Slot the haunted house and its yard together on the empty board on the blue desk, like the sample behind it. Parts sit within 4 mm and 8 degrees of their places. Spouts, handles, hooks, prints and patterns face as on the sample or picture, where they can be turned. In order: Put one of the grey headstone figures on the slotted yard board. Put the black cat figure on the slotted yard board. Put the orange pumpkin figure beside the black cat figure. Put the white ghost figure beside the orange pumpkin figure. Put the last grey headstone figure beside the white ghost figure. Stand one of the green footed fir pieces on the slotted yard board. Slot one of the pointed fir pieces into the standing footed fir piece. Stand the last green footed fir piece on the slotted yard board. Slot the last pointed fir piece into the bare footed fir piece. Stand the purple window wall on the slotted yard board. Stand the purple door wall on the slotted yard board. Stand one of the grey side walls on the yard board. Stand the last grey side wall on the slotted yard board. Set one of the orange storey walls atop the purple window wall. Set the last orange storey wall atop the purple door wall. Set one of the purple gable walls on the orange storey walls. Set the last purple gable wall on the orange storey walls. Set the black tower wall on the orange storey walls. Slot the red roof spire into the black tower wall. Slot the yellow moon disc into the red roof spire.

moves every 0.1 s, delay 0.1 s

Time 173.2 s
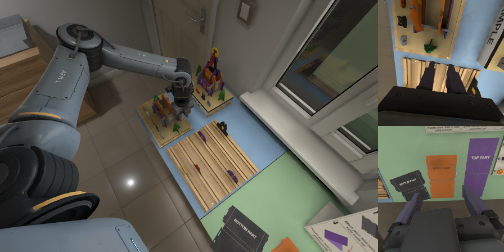C563 R603651199500600500568500427094e592530147 L495680350500600500583500556029e432574343 E547563

L533519480e534510498
L533518480e534513496
L532515482e533512495
L528513483e529511495
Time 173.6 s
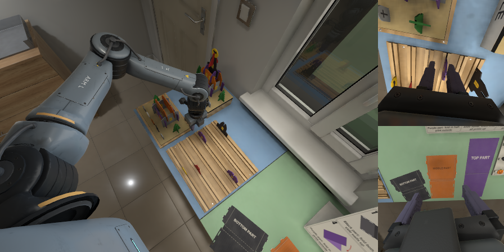C563 R604653199500600500568500427094e592531147 L510689342500600500583500556029e448580342 E547563

L522508487e522506495
L514504492
L507502496
hold
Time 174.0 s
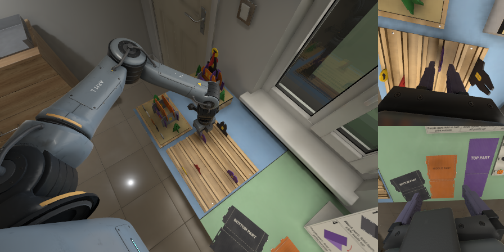C563 R603652199500600500568500427094e592530147 L516691338500600500583500556029e455582340 E547563

hold
hold
L501504500
L501509500
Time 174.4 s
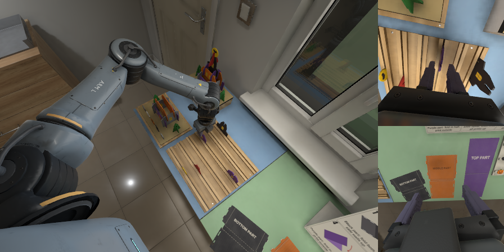C563 R603652199500600500568500427094e592530147 L517692337500600500583500556029e455582340 E547563

L500512499
L499513500
L499512500
L500509500500500499471
